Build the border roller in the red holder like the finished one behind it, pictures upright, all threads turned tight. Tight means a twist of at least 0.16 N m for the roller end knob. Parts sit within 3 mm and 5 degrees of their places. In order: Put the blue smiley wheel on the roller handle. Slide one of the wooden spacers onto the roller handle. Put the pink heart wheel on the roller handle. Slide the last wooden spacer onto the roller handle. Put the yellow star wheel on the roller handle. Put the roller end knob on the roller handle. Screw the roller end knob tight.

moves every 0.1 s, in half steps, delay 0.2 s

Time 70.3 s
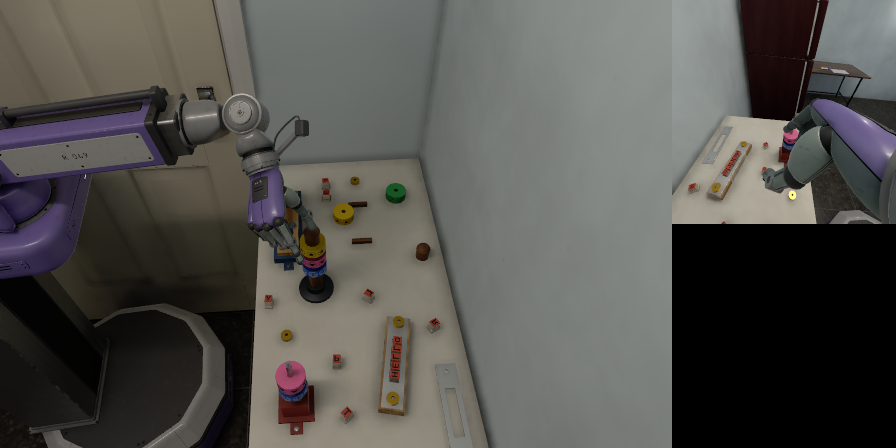C551 R485669385549586485484492402039t515508622i515587623m506536587r492532578l482532570e437634419

R489500613507468524500
R487514610507468524500
R485532607504470524500
R485554597504472521500
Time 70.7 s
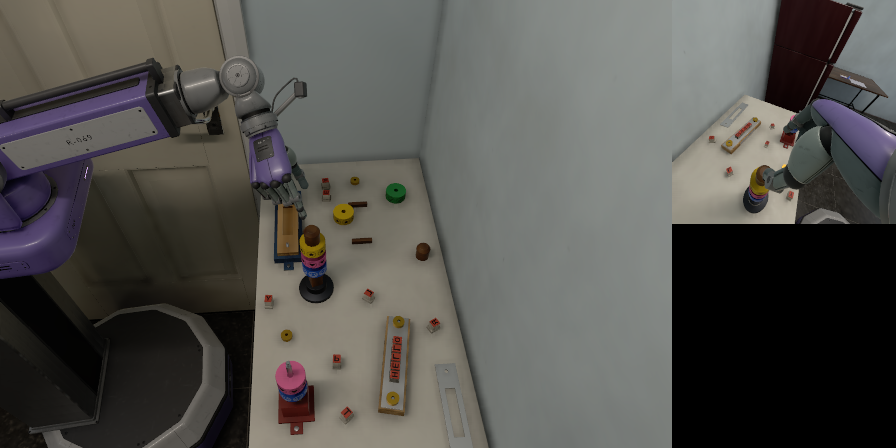C551 R482670411535594498509495401039t515508622i515587623m506536587r492532578l482532570e435630433

R488574583505474518500
R492590563506480516500
R493602548503486512500
R496608529503490508500
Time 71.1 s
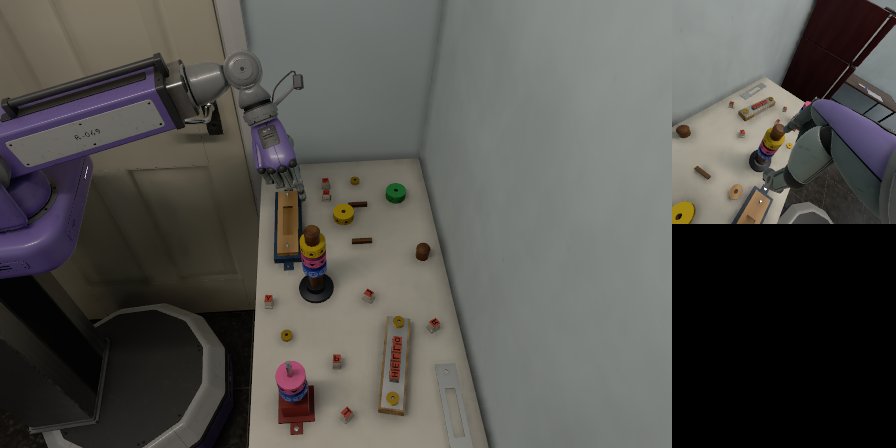C551 R480685427523597504525498403039t515508622i515587623m506536587r492532578l482532570e434638443

R494612516
R492614506501498502500
R492612498
R492610496
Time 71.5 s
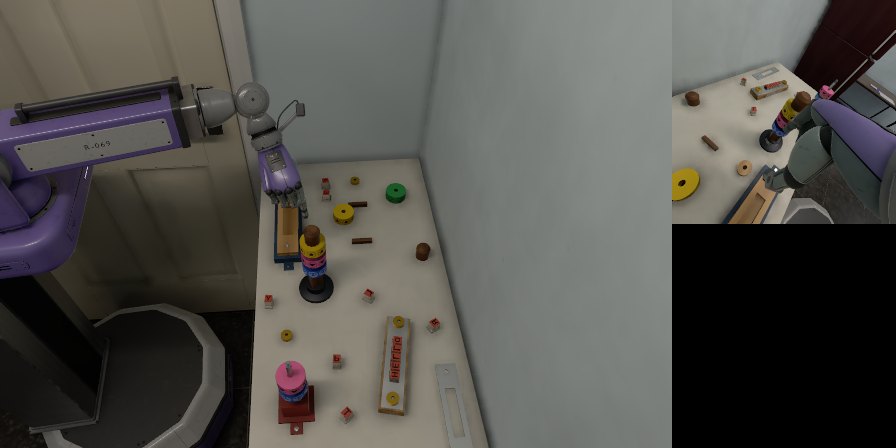C551 R479708430520598505528499404039t515508622i515587623m506536587r492532578l482532570e433656445

R495600496
R496576498
R499548498
R499524498
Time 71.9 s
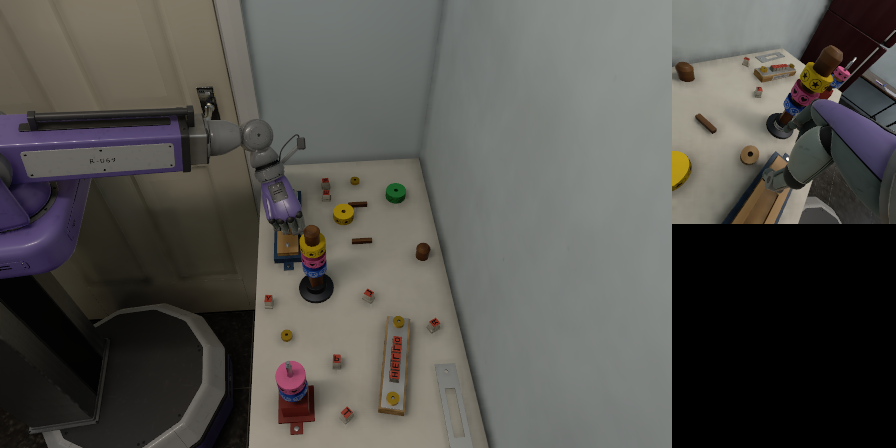C551 R478727430520598506528500404039t515508622i515587623m506536587r492532578l482532570e433672445

hold
hold
hold
R499500498
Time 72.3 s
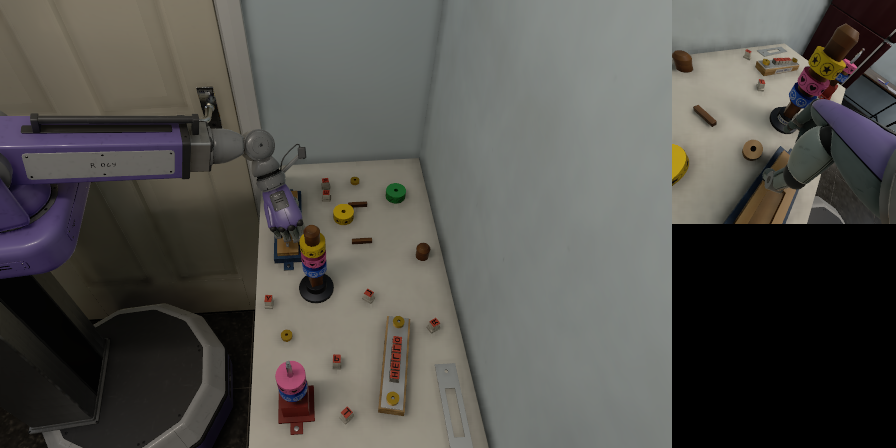C551 R478729430520598506528500404039t515508622i515587623m506536587r492532578l482532570e433674445

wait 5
R498498497
hold
hold
hold
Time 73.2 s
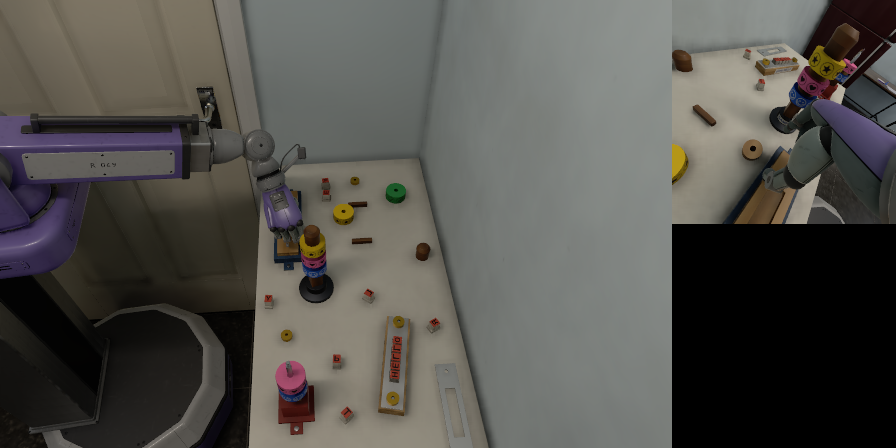C551 R478729430520598506528500404039t515508622i515587623m506536587r492532578l482532570e433674445

R510514501t500502499i500496500
R519530504t500504499i500494500
R531548506t500504500i500496500
R533554507i500497500
R529548507
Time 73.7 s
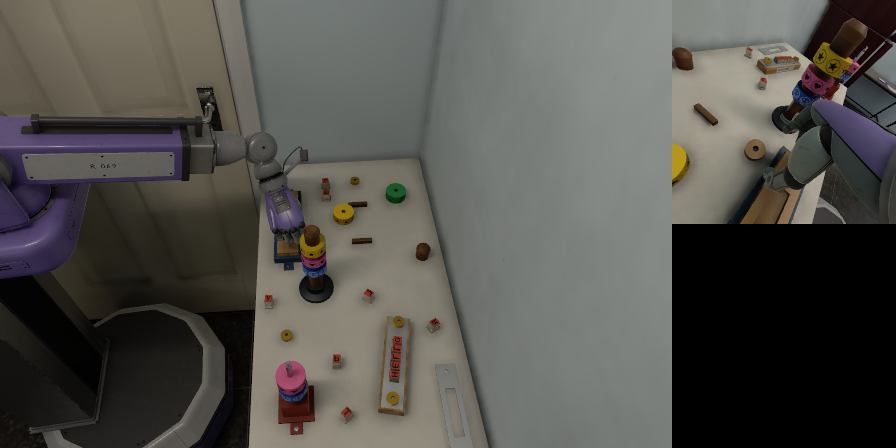C551 R481734431520598506528500404033t515511622i515581623m506536587r492532578l482532570e437679446

R521532506t500502500
R511518502
R504508499t500503499i500494500m500500499r500499499
Rt500499500i499500500m500501500r499500500
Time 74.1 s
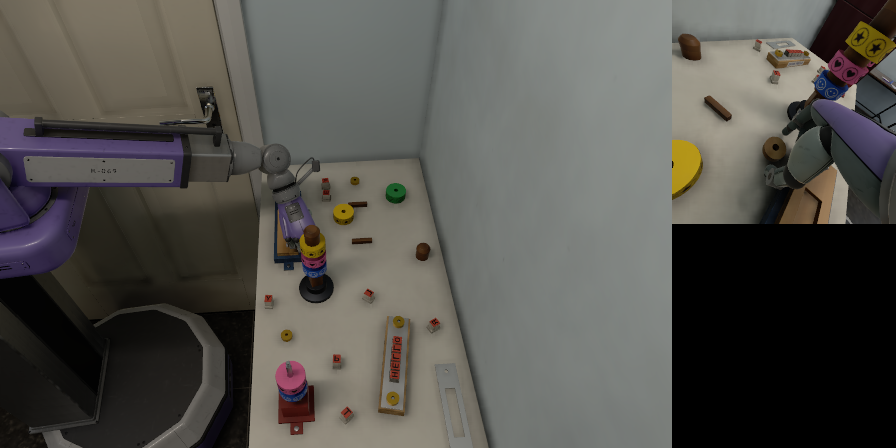C551 R486742432520598506528500404030t515514622i515580623m506536587r492532578l482532570e442686448

Rt500501500
hold
Ri500501500
hold
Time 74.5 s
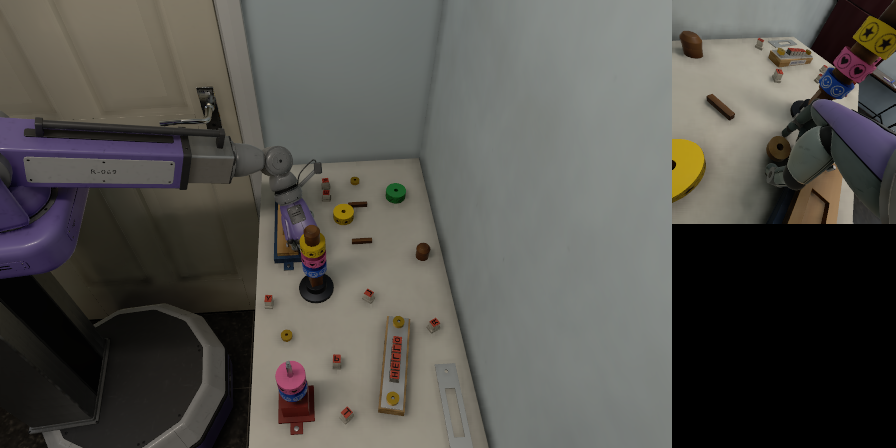C551 R486742432520598506528500404029t515515622i515580623m506537587r491532578l482532570e442686448

Rt500503500i500495500
Rt500506500i500492500
Rt500509500i500489500
Rt500509500i500490500
Ri500496500
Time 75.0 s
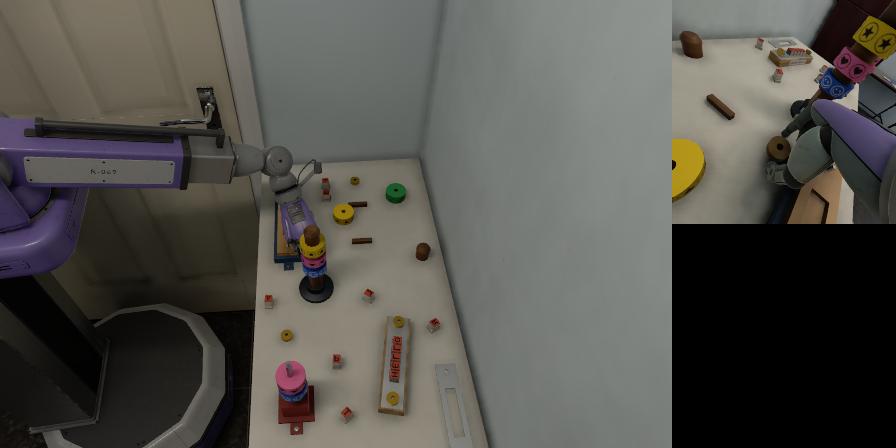C551 R486742432520598506528500404018t515521622i515571623m506537587r491532578l482532570e442686448

Rt500498500m500499500
Rt500503498i501493499m500499498r500499498l501500499
Rt500509497i502487498m500498496r501499496l501499496
Rt501514496i502485497m501498496l502499496
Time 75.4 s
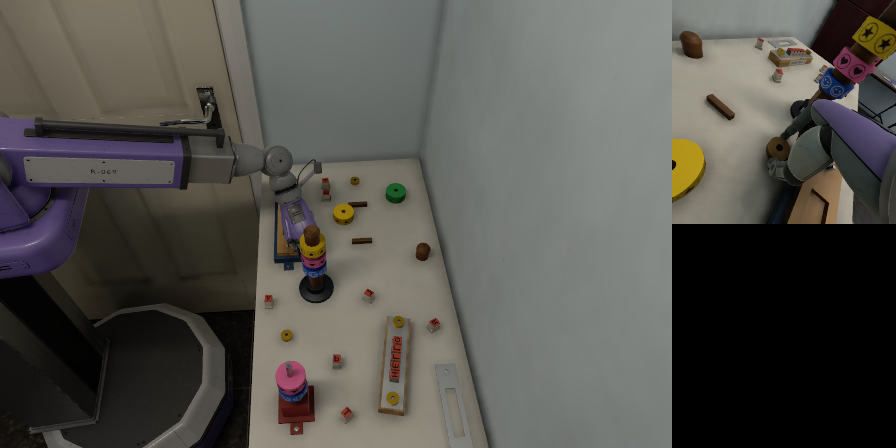C551 R486742432520598506528500404016t515521622i515568623m506536586r491531578l482532570e442686448

Ri502488497m501498496r500499496l502499496
R500486500t502516496i502486497m500498496r500499496l502500496
R500464500m500498496r500499496l501499496
R499434498m500499496r500499496l501499496
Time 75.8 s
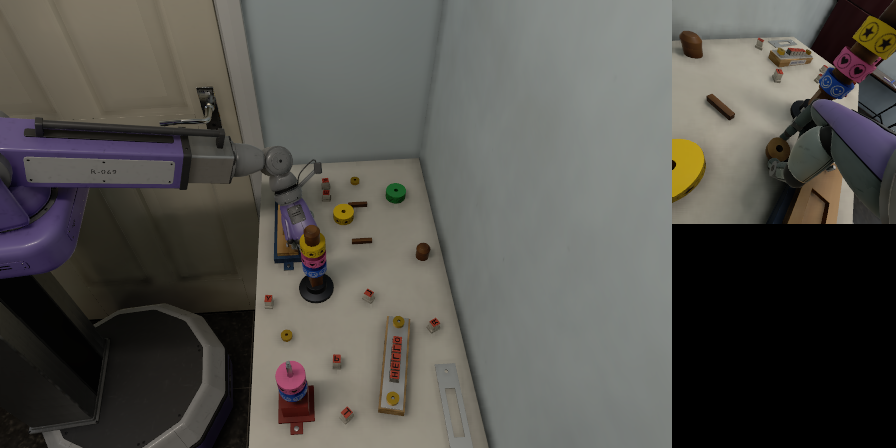C551 R486742432520598506528500404013t515522621i516567623m507534581r492530574l483531565e442685448

R499406498m500499496r500499496l501499496
R499388498t501514497i501485497m500499496r500499496
R499382498m500499496r500499496
R498380497m500499496r500499496l500501499
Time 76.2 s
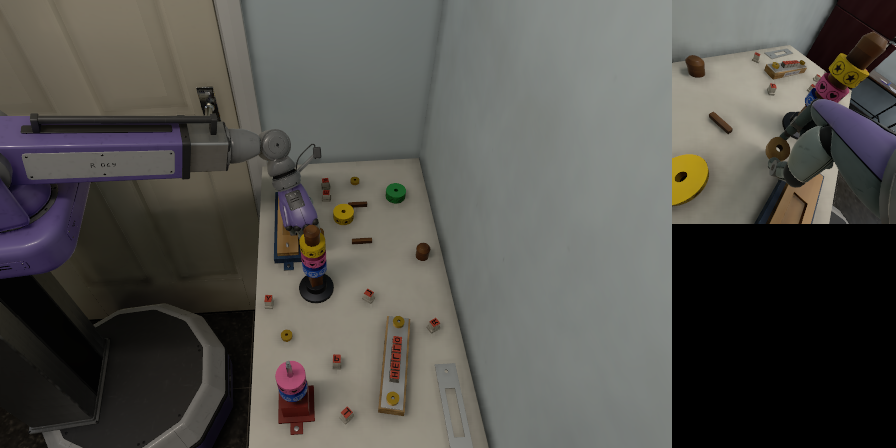C551 R486722432520598506528500404012t515523621i515568623m507532576r492529569l484530559e441671447

R499380496
R498382487i502485497m500500497r500500496l500501499
R498386472
R496398450
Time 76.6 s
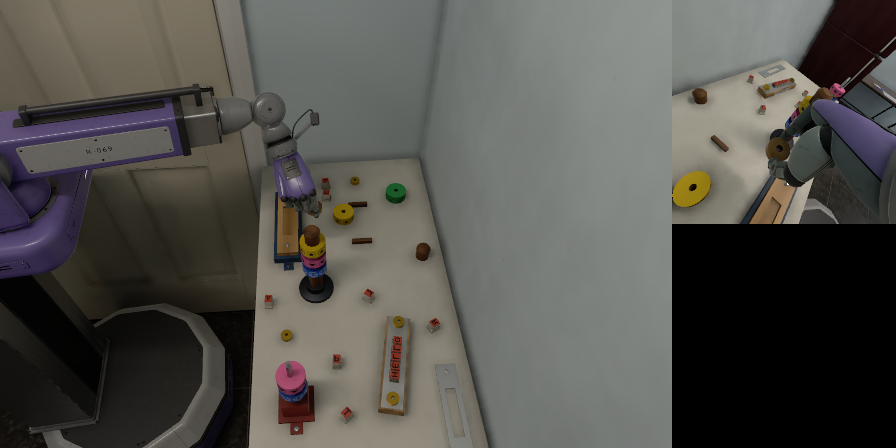C551 R486698431520598506528500404012t515523622i515567623m507532572r492528566l483531557e441652446

R492414423t502515496m500501498r500501498
R492436402
R490460389
R490480384
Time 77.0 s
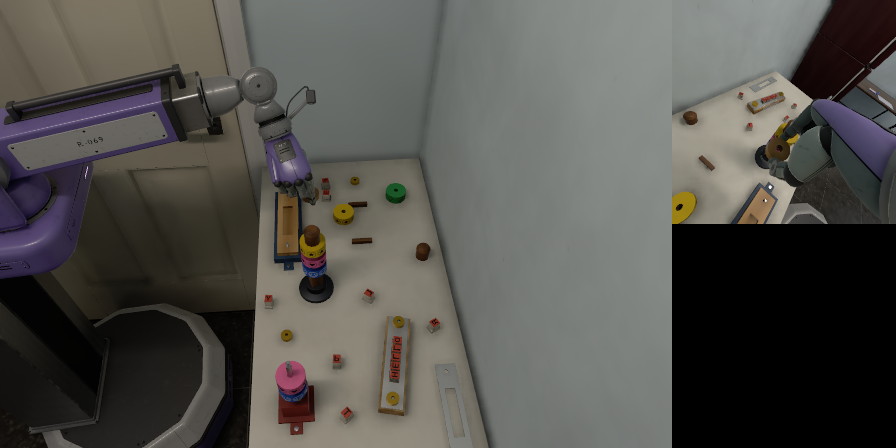C551 R485684418520598506528500404013t516523622i515567623m507533570r492529565l483531557e439638435

R492496380
R494506379
R495512378500502500500
R492514380
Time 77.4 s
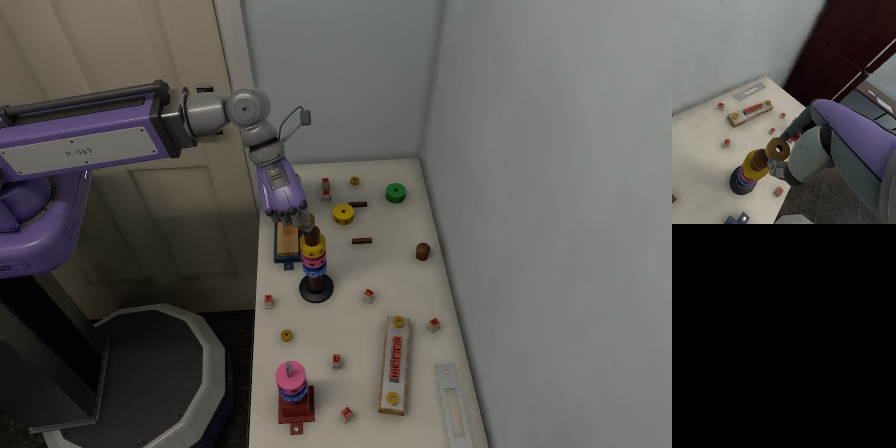C551 R484682392520598506528501404013t516523622i515567623m507533570r492529565l483531557e437637417

R489516382
R484514386497502499500
R482514387
R483516391
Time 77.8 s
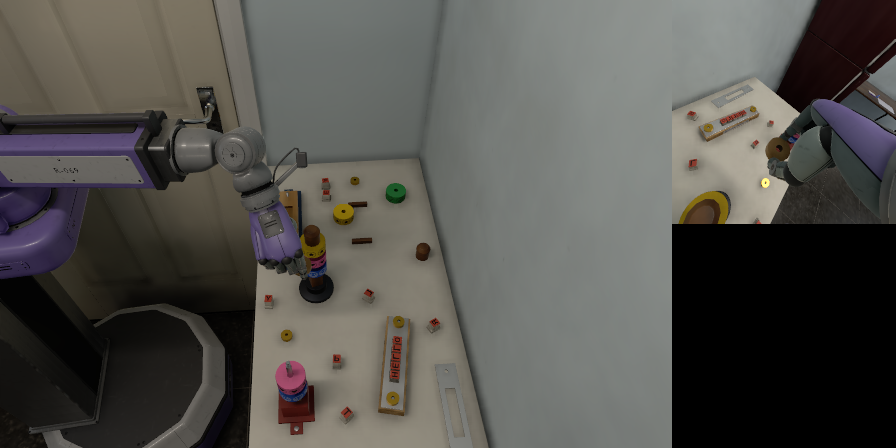C551 R482685371520598507528501404013t516523622i515567623m507533570r492529565l483531557e436639398

R487518394
R489518401
R491516407
R493518421
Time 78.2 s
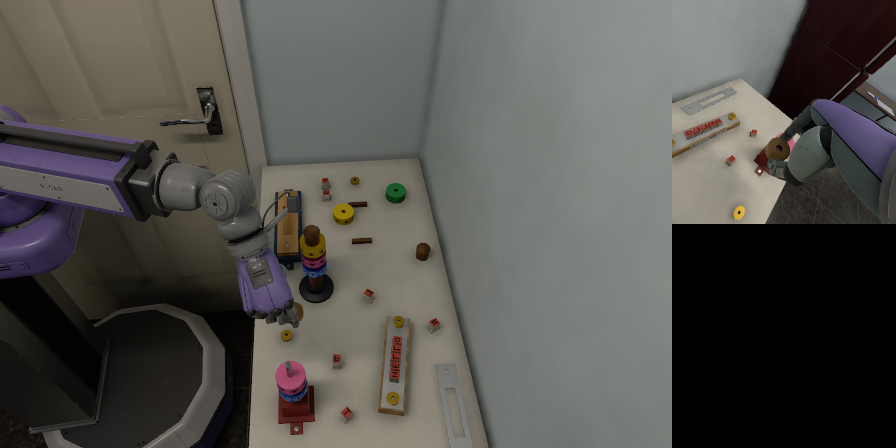C551 R479689348520598506527501404013t516523622i515567623m507533570r492529565l483531557e435642381

R494520437
R495518460
hold
hold
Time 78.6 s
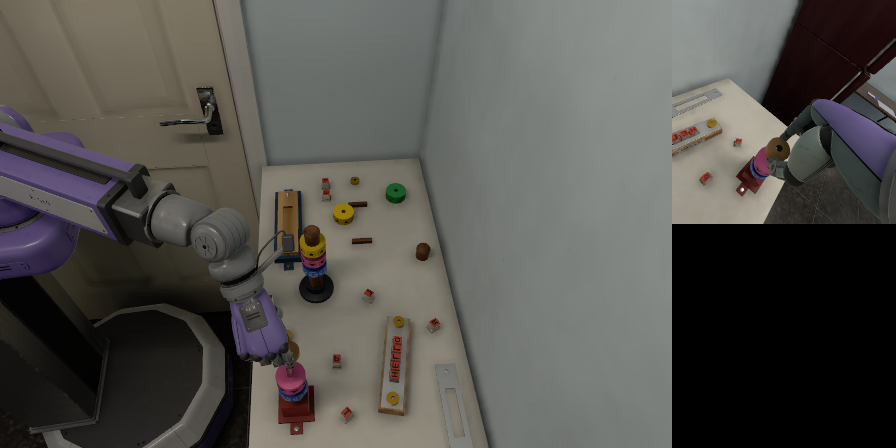C551 R478692337520598506527500404013t516523622i515567623m507533570r492529565l483531557e435645371

R498498501500502500500
hold
hold
R500500500
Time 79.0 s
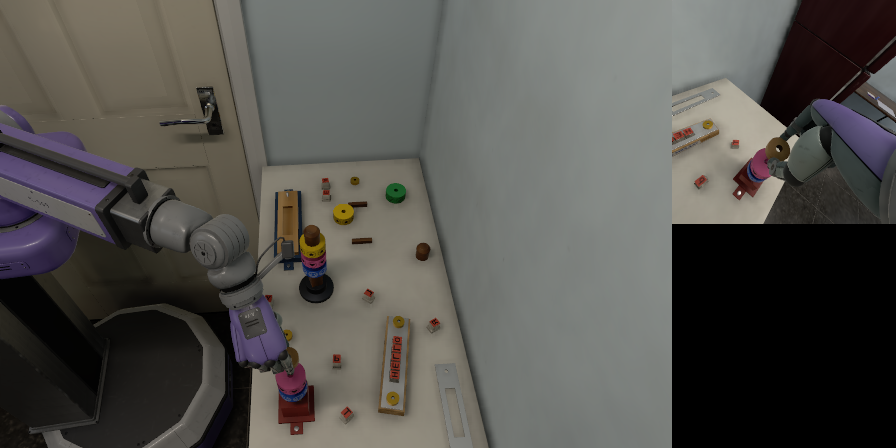C551 R478693337520598506526500404013t516523622i515567623m507533570r492529565l483531557e435645370

hold
hold
R499500503
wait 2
Rt500515496r499500498
hold
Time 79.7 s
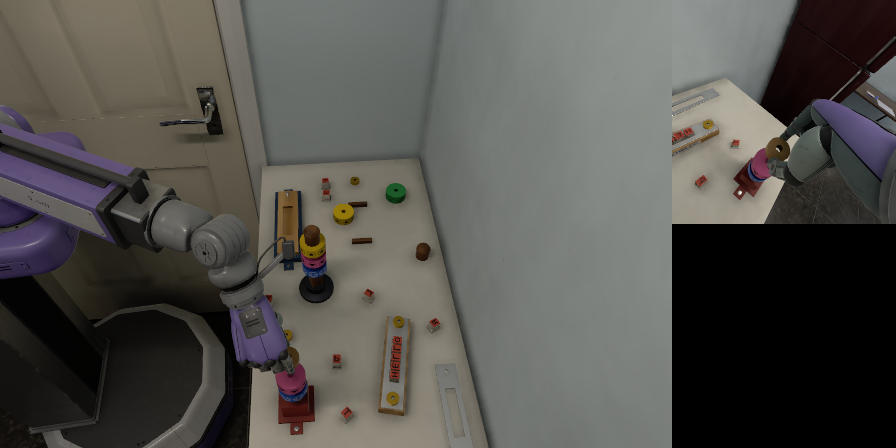C551 R478693337520598506526500404013t516523622i515567623m507533570r492529565l483531557e435645371

R499500498
R498502497
R497504495
R497508495
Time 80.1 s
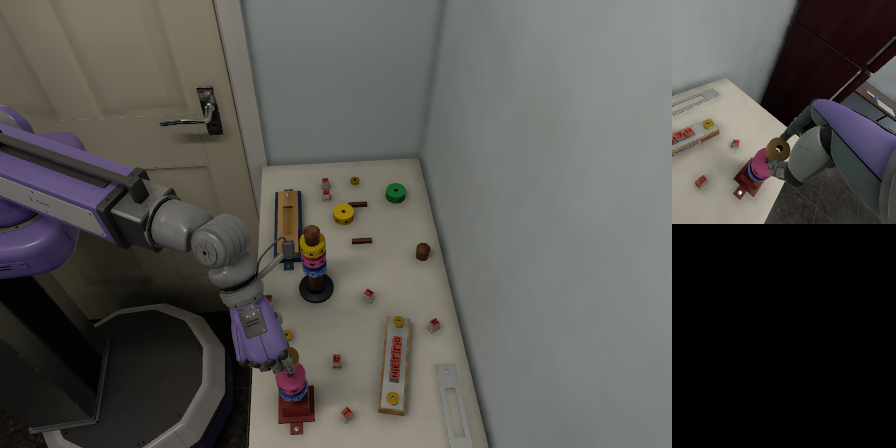C551 R478693337520598506526500404013t515523622i515567623m507533570r492529564l483531557e435645370

R499510498
R500508500
R500504500
hold
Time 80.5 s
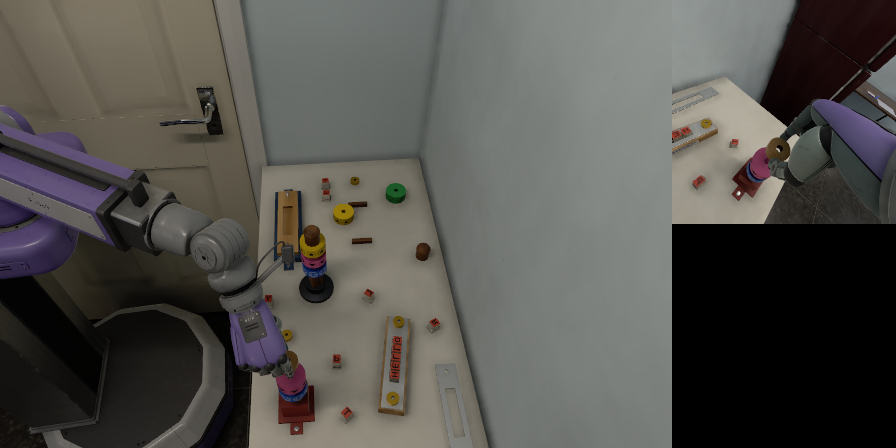C551 R478695336520598506526500404013t515523622i515567623m507533570r492529564l483531557e435647370

hold
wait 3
R498496501
Rt502515496
hold
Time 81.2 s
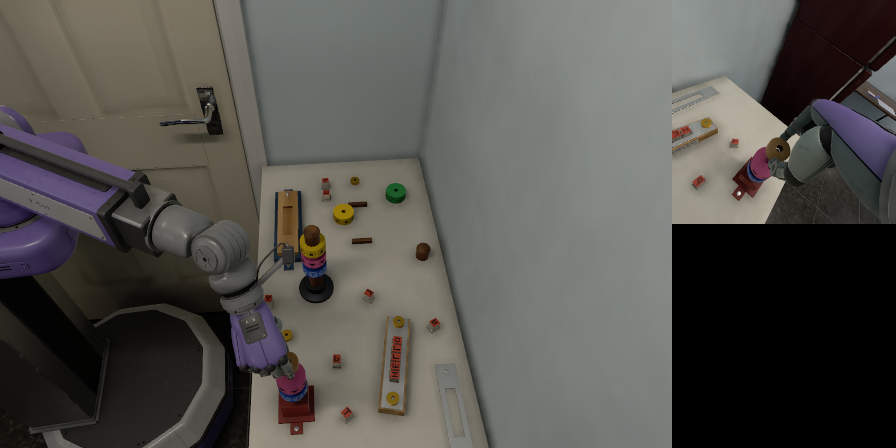C551 R478695336520598506526500404013t515523622i515567623m507533570r492529564l483531557e435647370

hold
R500516500
R500532500
R498542501
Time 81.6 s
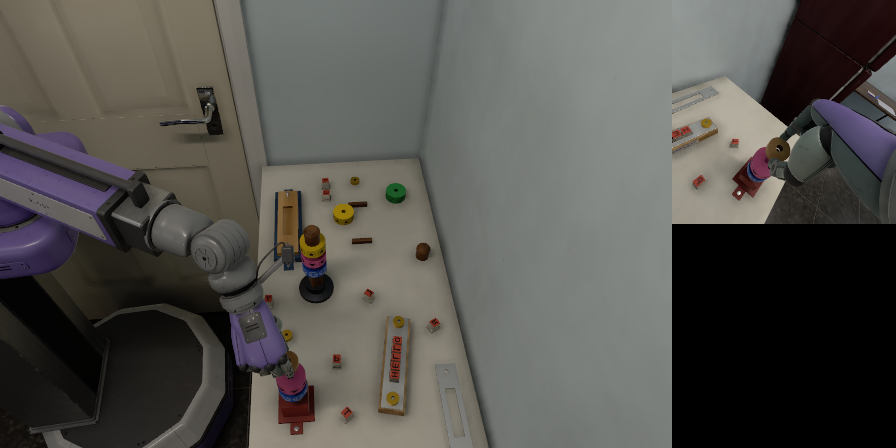C551 R478696336520598506526500404013t515523622i515567623m507533570r492529564l483531557e435648370

R497544499
R497536499
R499526498
R500512500
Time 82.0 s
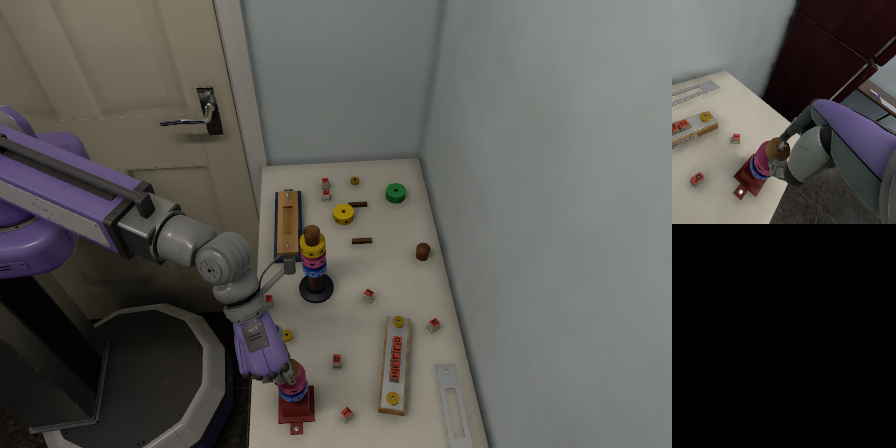C551 R478704336520598506526500404013t515523622i515567623m507533570r492529564l483531557e434655370

hold
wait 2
R498500501t501508499i501492499r500500499
R498502501t499500500i500499500r500500499l500500499
Rt500499500i500501500r499500500l499500500
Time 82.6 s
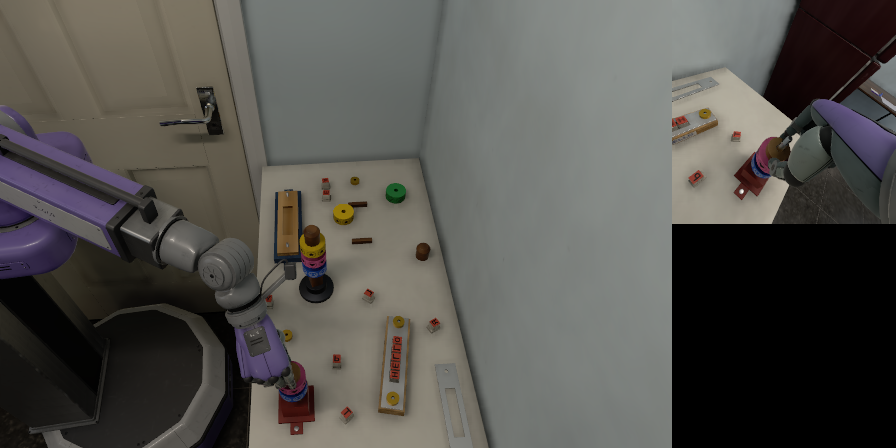C551 R478706336520598506526500404013t515523622i515568623m507533570r492529564l483531557e435656370

Rr499500500l500500501
Rt500500499i500501500r500500501l501500501
Rt500499500i500501500r501500500l501500500
Rt500495500i500506500m500500501l501500501
Rt500493500i500510500m500502505r500501506l500499505
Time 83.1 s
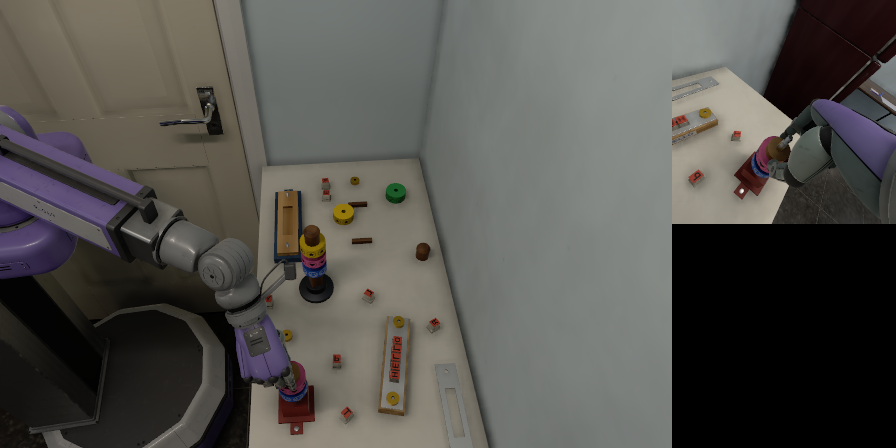C551 R478706336520598506526500404017t515520622i515569623m507533570r492529565l483531556e434656370

Rt500495500m500501510r499501507l500500509
Rt500499500m499502512r499501505l500500506
Rr500501503l500502509
Rm500501503r500501503
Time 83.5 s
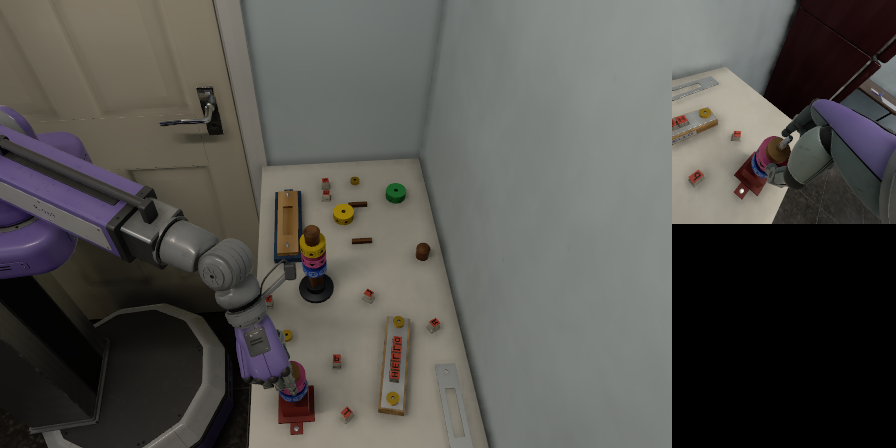C551 R478706336520598506526500404027t515515622i515579623m507534580r492530572l483530563e434656370

R499486503t500495500i500506500m500501503r500501503
R501466509499498498500t500491500i500509499m500501503r499501503
R504448531502496496500l500501502
R509442564504492492500t500496500m500501502r500500501
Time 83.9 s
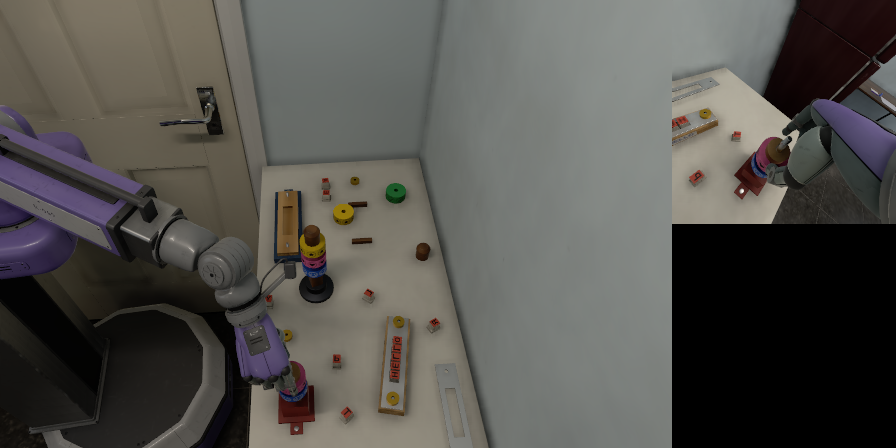C551 R478702337521598506527500404037t515509622i515586623m506536585r491531577l482532569e434654371

R517442587507488488500i500501500
R526444596508486487500
R536448596510484486500
R543454596510484486500
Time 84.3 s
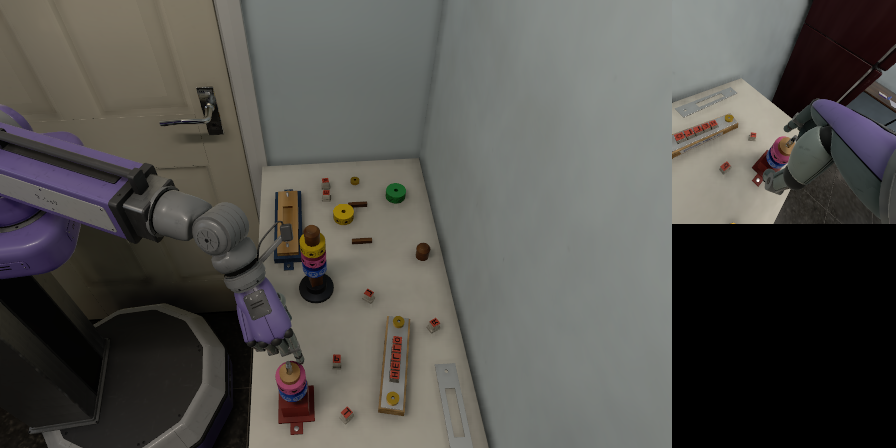C551 R481692352526596511533502406040t515507622i515588622m506536586r492531578l482532570e432646381

R547460599510486486500
R546468601510486486500
R544474605510484486500
R541482608510484486500
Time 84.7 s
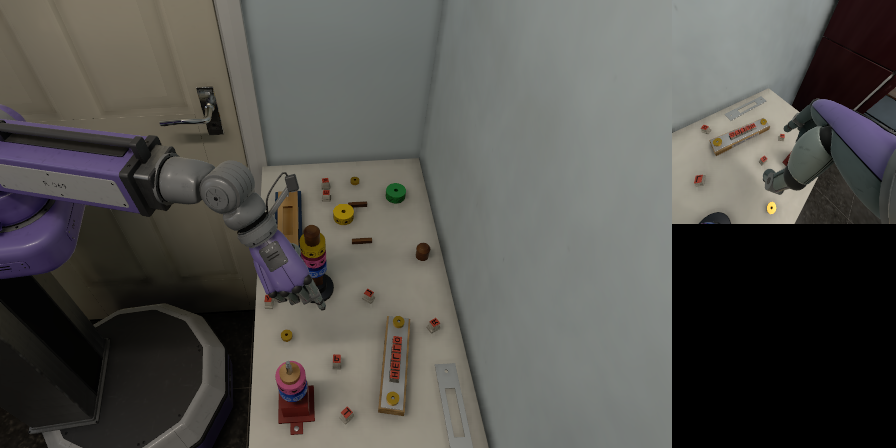C551 R492684375534592521544504410040t515507622i515588622m506536587r492531578l482532570e435640392

R537488610510486486500
R534492612509486484500
R530498613509486484500
R527504612510484486500
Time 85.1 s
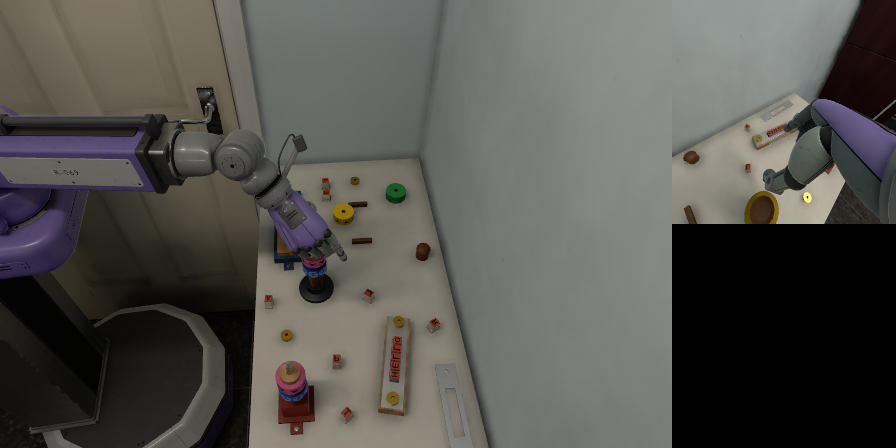C551 R499681397540587529553504415040t515507622i515588622m506536587r492531578l482532570e437640405

R524514611510484486500
R520526609510484486500
R515542605510486486500
R511556599510486486500
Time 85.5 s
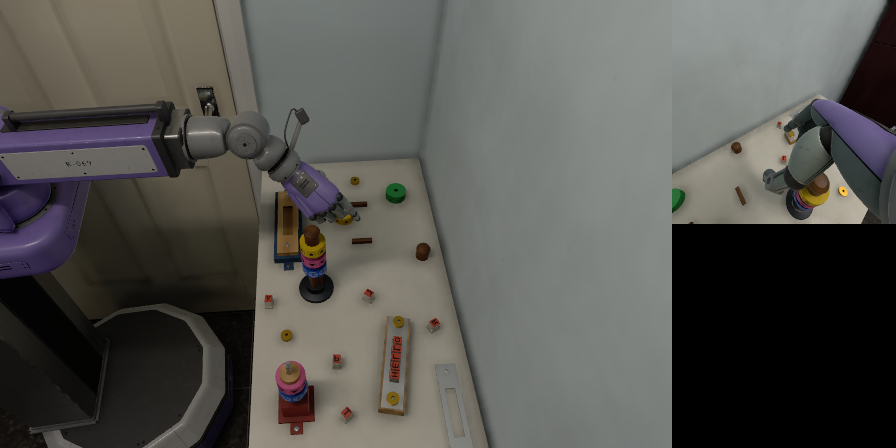C551 R504685420544581538562504421040t515507622i515588622m506536587r492531578l482532570e437645418

R503570592510486486500
R497582582508486487500
R491594569508486487500
R483602557508486490500
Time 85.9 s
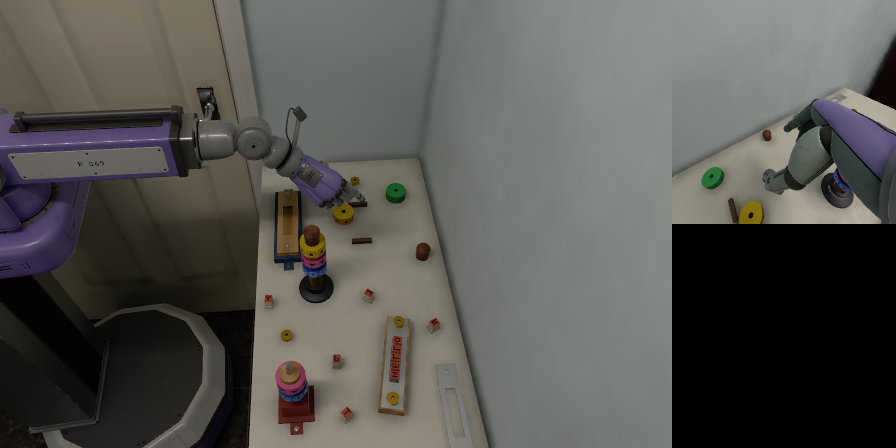C551 R505697436547576546568502427040t515507622i515588622m506536587r492531578l482532570e435658428

R476606547508488490500
R470604537506490491500
R468592528506492494500
R473568518504494495500
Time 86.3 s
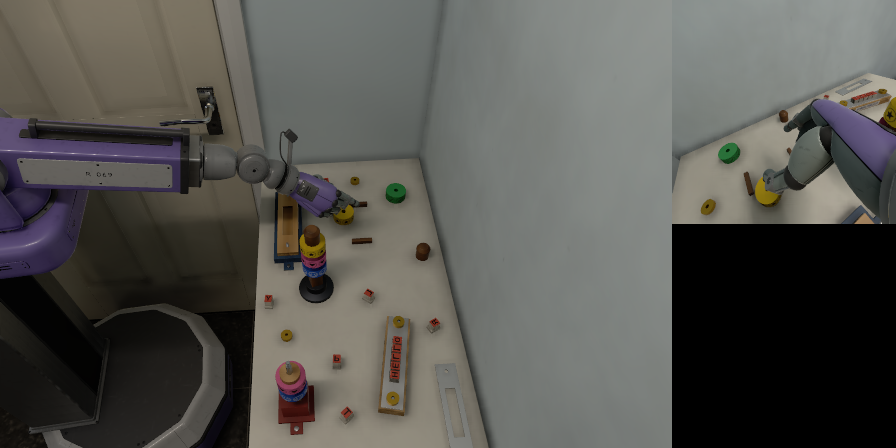C551 R500719448548569554574500433040t515507622i515588622m506536587r492531578l482532570e430677433

R481540511
R489518505502498499500
R496506501
hold
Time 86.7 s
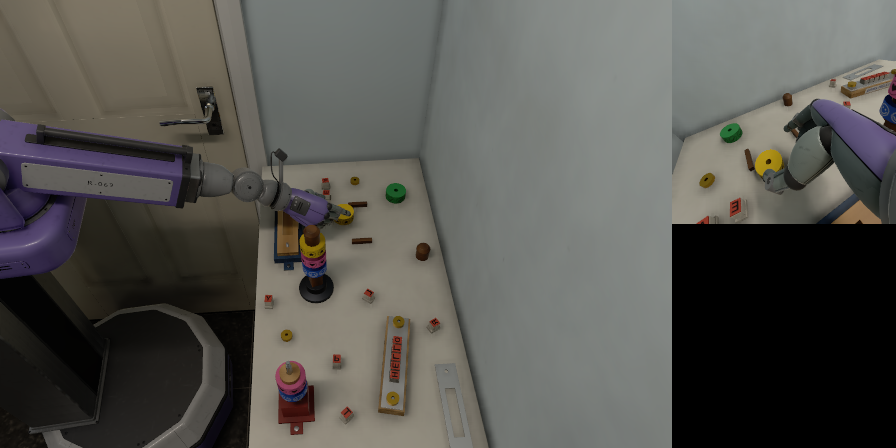C551 R497727450549567556576500435040t515507622i515588622m506536587r492531578l482532570e427686433

hold
hold
R504514507
R513530516
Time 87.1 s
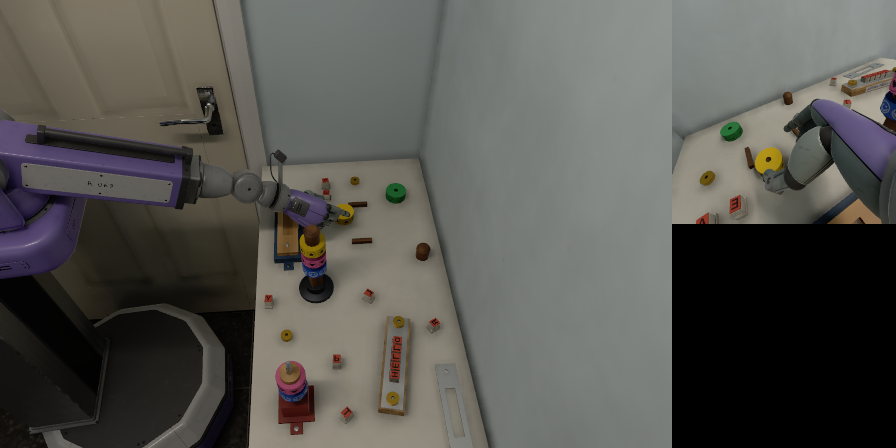C551 R497727450548567556576500435040t515507622i515588622m506536587r492531578l482532570e427686433

R521548524
R523554528
R518548524
R513534516
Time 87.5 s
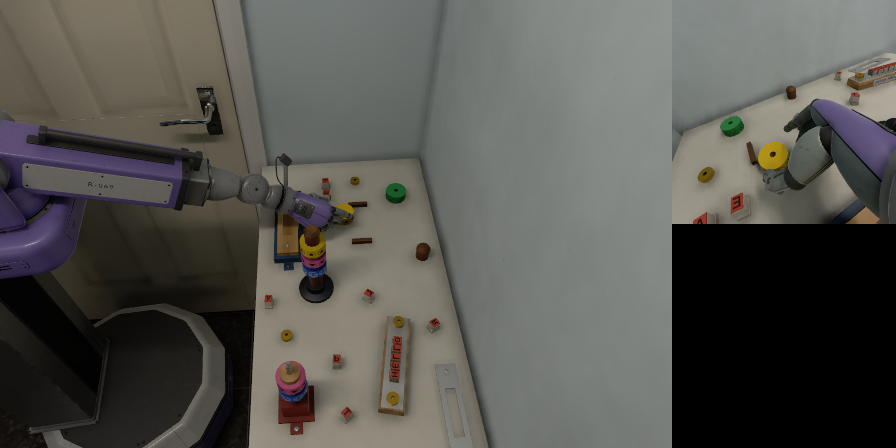C551 R500735454548567556576500435040t515507622i515588622m506536587r492531578l482532570e431694437

R507520507
R502510503
hold
hold
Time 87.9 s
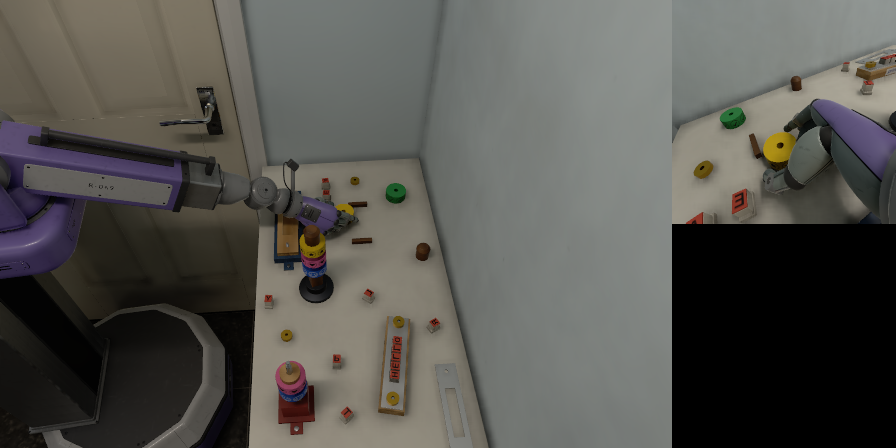C551 R502741457548567556576500435040t515507622i515588622m506536587r492531578l482532570e433698439

hold
hold
hold
R501498497
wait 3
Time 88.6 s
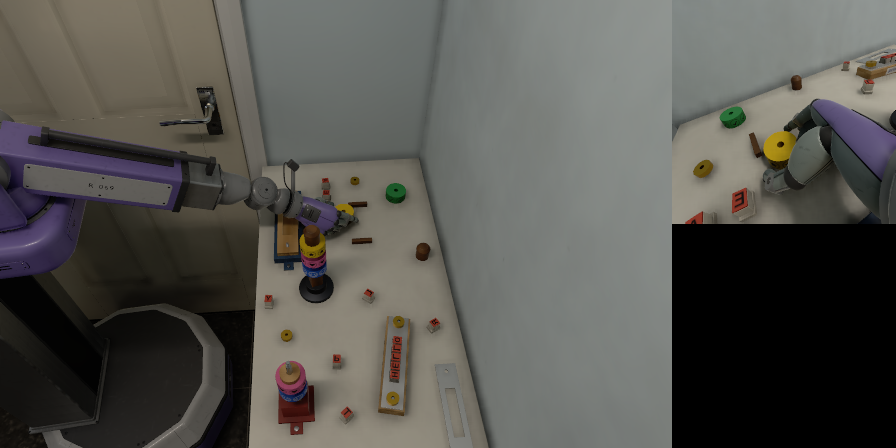C551 R502741457548567556576500435039t515508622i515587622m506536587r492531578l482532570e434698439

Rt500503500i500497500
Rt500506500i500493500
Rt500509500i500491500
Rt500509500i500491500
Ri500493500
Rt500499500i500497500
Ri500492500m500499499r500500499l501500499
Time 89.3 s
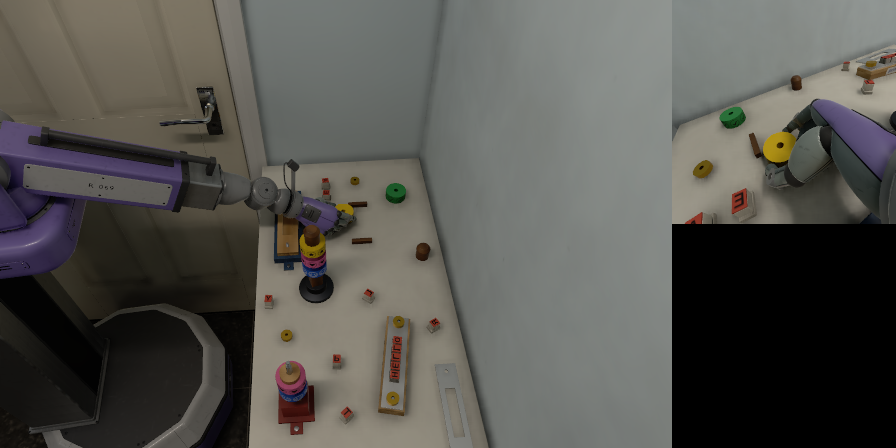C551 R502741457548567556576500435027t515516622i515579623m506536587r492531578l482532570e434698439

Rt500506499i501487500m500498496r500499496l501499496
Rt501512498i502485499m500498496l502499496
Rt501513498m500498496r500499496l502499496
R498486497t501519497i501483498m500498496r500499496l502500496
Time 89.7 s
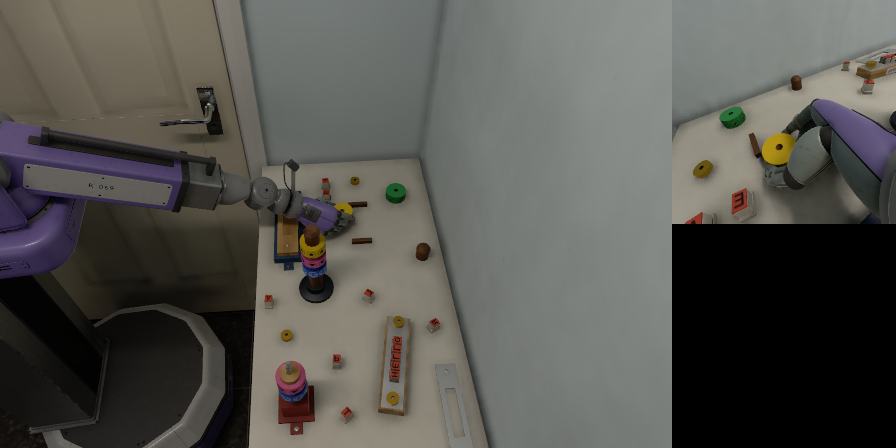C551 R502741457548567556576500435027t515513622i516575623m506535583r492531575l482531567e434698439

R497464495m500499496r500499496l501499496
R495438482500506500500m500499496r500499496l501499496
R491416465500514500500t501515497i502484498m500499496r500499496l501499496
R496406450500520500500t501512498i502488499m500499496r500499496
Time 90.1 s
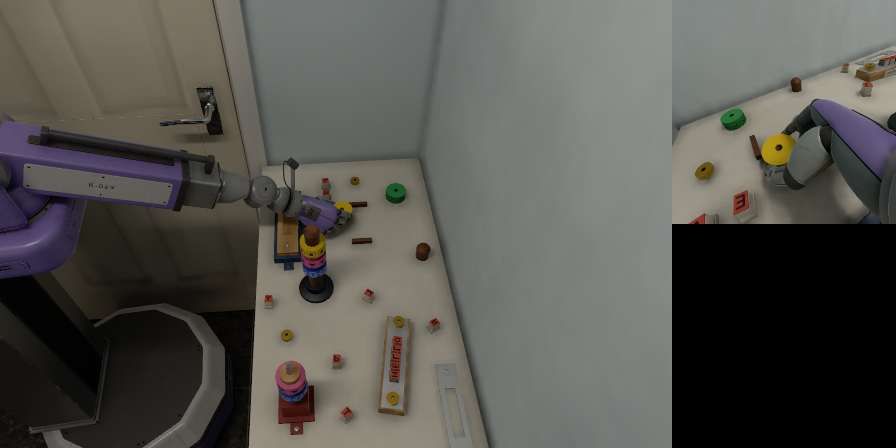C551 R502735455549567555575500434025t515514622i515574623m507533579r492530571l484530562e433693438

R508402447500524500500t500509499i501491499m500499496r500499496
R519404446500526500500t500507499i500493499m500500497r500500496l500501499
R525402445499526498500t500505499i500494499m500501499r500501498l500501501
R523402441499526498500t501507499i501492500m500501502r500501500l500501503
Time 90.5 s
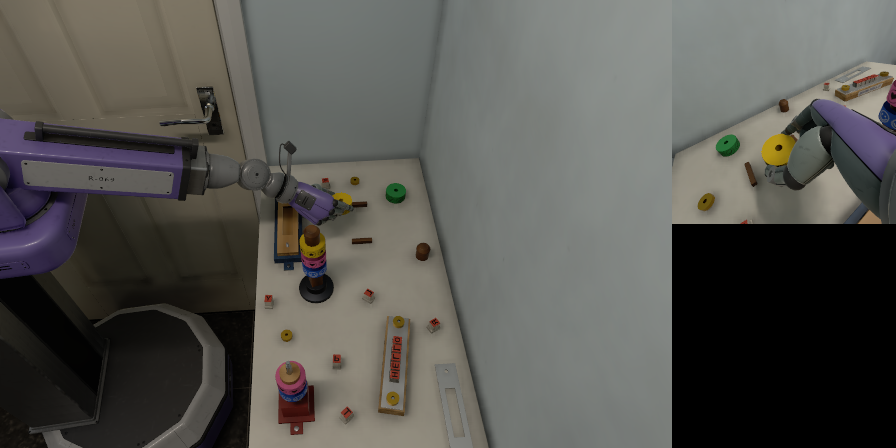C551 R502718446555568548566500424025t515513622i515574623m507532574r492528568l484530559e432677436

R521402438501528497500t501514498i501488499m500501502r500501500
R515410432502530499500t501518497i502483498m500500499r500500497l500500501
R509416424500530500500t501513497i502486498m500500497l500500499
R501424415499532498500t500510498i501490499m500500496r499500496l500500498
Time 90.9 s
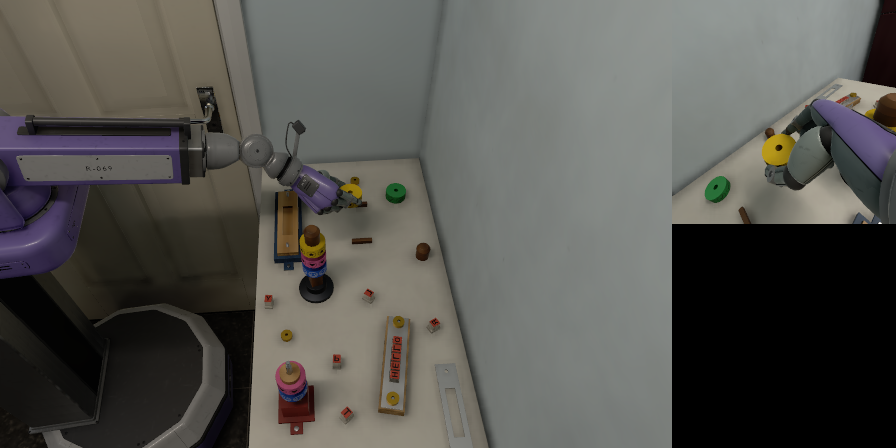C551 R508697433564568536548500412025t515513622i515574623m507533575r492530568l483531560e435662433

R495436407499534498500t500508499i500492499m500500498
R490448399499534498500t501514498i501488499
R485462395499534498500t501517497i502484498m500500499r500500498
R480476391499536498500
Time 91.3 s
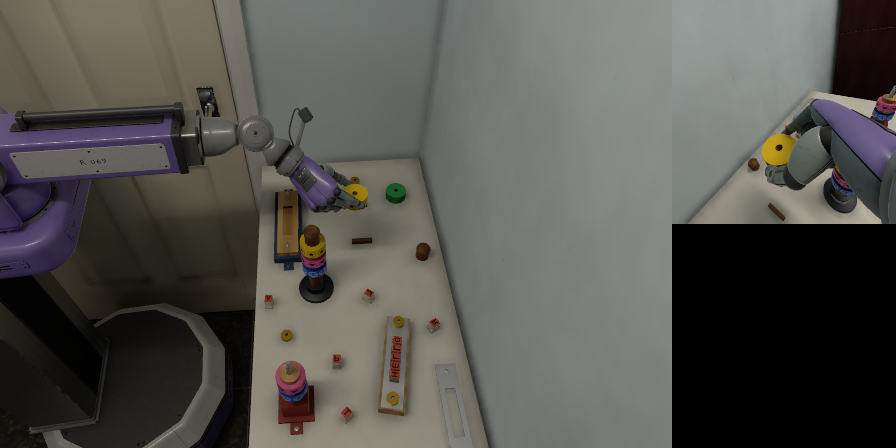C551 R508685417570568523531500405026t515514622i515575623m507533572r492529565l483531558e437652427

R479490389499536498500t501513497i502486498l501500500
R474502390500534500500t501512498i501488499r500500498
R470510390500532500500t501511498m500500499
R465516391500532500500t501517497i501484498
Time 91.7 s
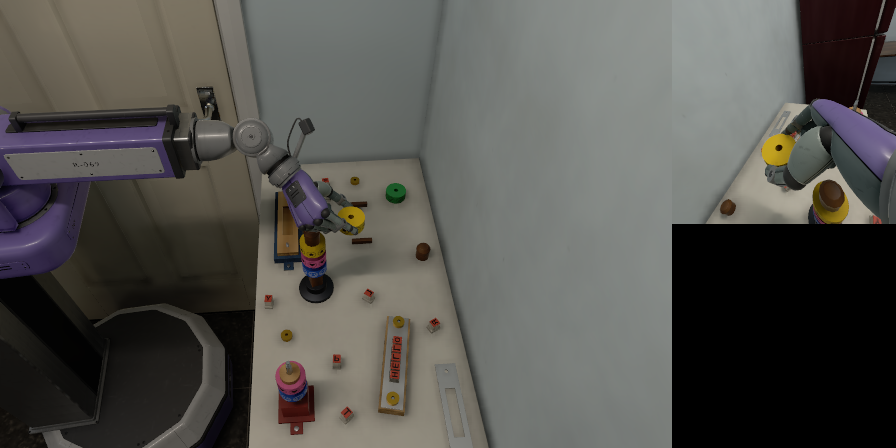C551 R504681395574567506508500400025t515514622i516574623m507533571r492529565l483531557e438649417

R462518393499532498500t501512498i501487498
R457520396497532499500t501509499i501490499
R454520396498532501500t500507499i501492499m500500501l501500501
R451518398498532501500t500512498i501489499m500500502r499500500l501500502
